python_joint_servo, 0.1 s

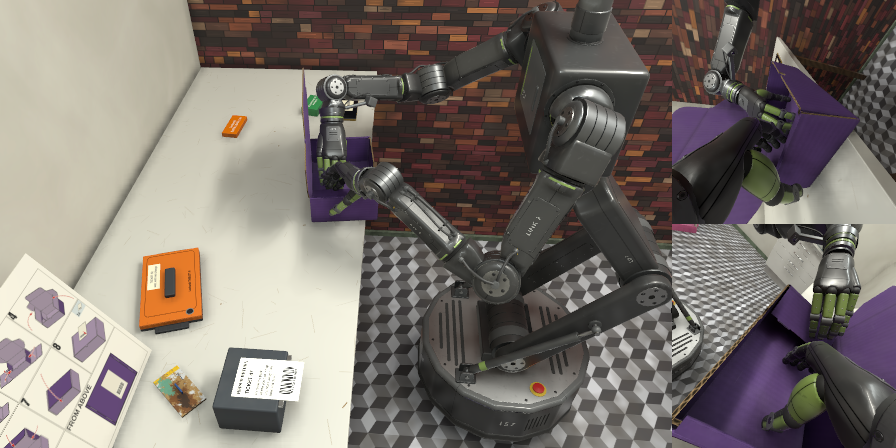R joints 50 13 -39 66 72 -87 -68, 525 -50 816, 3 1 -100, -15 99 1, 86, tips 15 -3 125, 20 95 126, 4 101 125, -13 99 121, -27 98 106. L joints 21 23 -22 109 50 -64 -66, 516 96 860, 62 -5 -78, -7 99 -12, 65, tips 15 -7 124, 21 -87 125, 4 -86 125, -13 -87 122, -27 -89 109. Torso joints 395. Base. Camera 378 1098 1711, 10 -73 -68, -99 -11 -2
right.servo_j([0.873, 0.234, -0.676, 1.155, 1.255, -1.511, -1.189])
right.gripper.move(0.086)
right.move_thumb(0.015, -0.003, 0.125)
right.move_index(0.020, 0.095, 0.126)
right.move_middle(0.004, 0.101, 0.125)
right.move_ring(-0.013, 0.099, 0.121)
right.move_little(-0.027, 0.098, 0.106)
left.servo_j([0.375, 0.409, -0.383, 1.902, 0.879, -1.112, -1.145])
left.gripper.move(0.065)
left.move_thumb(0.015, -0.007, 0.124)
left.move_index(0.021, -0.087, 0.125)
left.move_middle(0.004, -0.086, 0.125)
left.move_ring(-0.013, -0.087, 0.122)
left.move_little(-0.027, -0.089, 0.109)
torso.move(0.395)
base.move(0.000, 0.000, 0.000)

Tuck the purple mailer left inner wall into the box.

right.servo_j([0.860, 0.233, -0.682, 1.134, 1.250, -1.501, -1.211])
right.gripper.move(0.087)
right.move_index(0.021, 0.097, 0.126)
right.move_middle(0.004, 0.100, 0.125)
right.move_little(-0.028, 0.099, 0.105)
left.servo_j([0.368, 0.403, -0.395, 1.913, 0.817, -1.108, -1.127])
left.gripper.move(0.062)
left.move_thumb(0.015, -0.011, 0.124)
left.move_index(0.021, -0.084, 0.126)
left.move_middle(0.004, -0.085, 0.125)
left.move_ring(-0.013, -0.082, 0.122)
left.move_little(-0.027, -0.084, 0.109)
